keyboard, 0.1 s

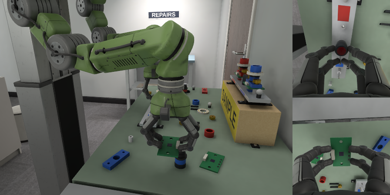R 55 284 443, 1 100 0, -97 0 23, 38, tips 18 -29 132, 18 24 129, -18 29 131, -18 -29 131. L 35 285 822, 2 100 1, 99 -2 -17, 28, tips 18 22 147, 18 -22 147, -18 -9 143, -18 8 143. Base. Camera 366, -1 33 95, 100 2 0

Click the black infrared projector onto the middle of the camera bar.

R> x1 L> f2 x15 thumb 0 1 1 index 0 -2 1 middle 0 -2 1 ring 0 2 1
